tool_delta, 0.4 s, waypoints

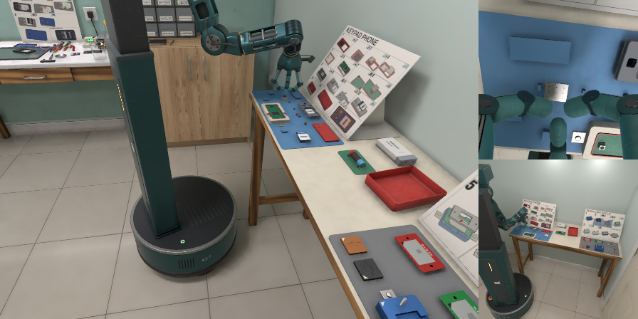R 200 444 1083, 0 100 0, -23 0 -97, 14, tips 0 -16 137, 14 8 137, -13 8 137. Base. Camera 482, 1 59 81, 100 -2 0

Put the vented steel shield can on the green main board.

R507485506500501498501t500500500i501500500m500500500 B500500500
